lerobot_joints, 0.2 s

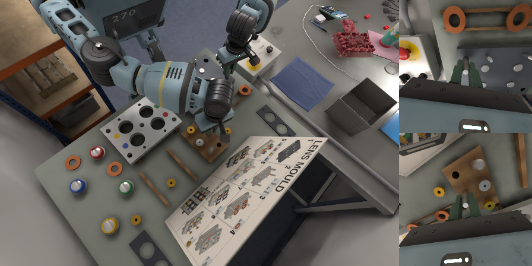R joints 120 -2 -93 42 -87 88 -131, 645 -22 59, 1 0 -100, -10 -100 0, 15. L joints 111 41 -79 109 86 -98 62, 482 182 66, 0 1 -100, -9 -100 -1, 15. Torso joints 386. Base. Camera 837 -252 712, -29 27 -92, 57 82 6
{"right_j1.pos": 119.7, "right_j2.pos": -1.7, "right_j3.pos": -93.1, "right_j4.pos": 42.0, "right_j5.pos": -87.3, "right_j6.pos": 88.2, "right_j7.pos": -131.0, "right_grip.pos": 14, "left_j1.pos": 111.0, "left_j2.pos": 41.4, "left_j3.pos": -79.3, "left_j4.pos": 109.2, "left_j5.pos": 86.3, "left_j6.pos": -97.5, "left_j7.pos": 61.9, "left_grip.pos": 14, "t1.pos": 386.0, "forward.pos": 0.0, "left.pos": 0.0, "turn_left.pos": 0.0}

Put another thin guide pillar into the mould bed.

{"right_j1.pos": 119.7, "right_j2.pos": -1.7, "right_j3.pos": -93.1, "right_j4.pos": 42.0, "right_j5.pos": -87.3, "right_j6.pos": 88.3, "right_j7.pos": -131.0, "right_grip.pos": 7, "left_j1.pos": 111.0, "left_j2.pos": 41.4, "left_j3.pos": -79.3, "left_j4.pos": 109.2, "left_j5.pos": 86.3, "left_j6.pos": -97.5, "left_j7.pos": 61.9, "left_grip.pos": 27, "t1.pos": 386.0, "forward.pos": 0.1, "left.pos": -0.1, "turn_left.pos": 0.0}
